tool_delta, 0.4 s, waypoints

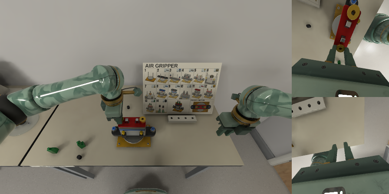R 321 452 207, 0 100 0, 100 0 1, 23. L -110 416 255, -1 100 1, 7 1 -100, 26. Base. Head 0 48. Camera 594, 0 74 67, 100 0 0

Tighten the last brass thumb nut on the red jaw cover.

R499500500500500500500 L502503500499500501512 B500500500
